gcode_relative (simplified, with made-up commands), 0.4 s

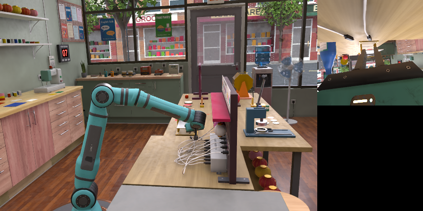R 640 403 58, -25 77 -59, -92 -37 -9, 22. Camera 837 -1277 611, -23 95 -22, 97 23 -4

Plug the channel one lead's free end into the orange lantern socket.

G91 G1 X-4.2 Y12.4 Z-7.1 A-0.8 B2.8 C3.5 S22.1
